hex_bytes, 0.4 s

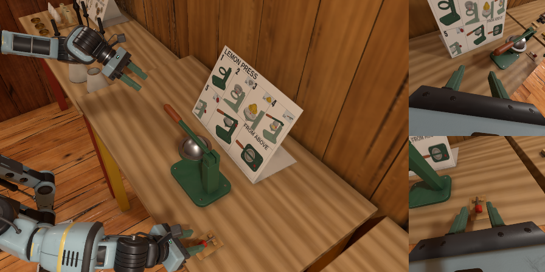R -32 849 427, 65 61 47, 58 0 -81, 43. L -222 700 937, 74 65 -16, -20 -1 -98, 54. Base. Camera 927, 0 72 69, 100 0 0

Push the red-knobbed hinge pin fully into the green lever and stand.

75B7E99617E98018109C5800800800800800800823800800800
